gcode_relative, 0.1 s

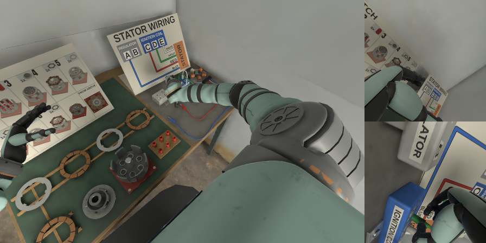R 581 -478 49, 21 -88 -42, 97 23 -1, 8, tips 13 24 90, 15 53 92, 5 37 54. L 470 43 286, -4 -98 17, -99 6 10, 81, tips 13 10 103, 18 -89 104, 3 -89 105. Base. Camera 86 -49 634, 40 -39 -83, -65 -76 5

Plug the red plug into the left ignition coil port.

T1 G91 G1 X-8.1 Y8.3 Z3.3 A1.9 B-1.5 C-1.7 S9.3
T1 M100 (thumb) 1.0 0.7 -0.1
T1 M100 (middle) 0.0 0.0 2.3
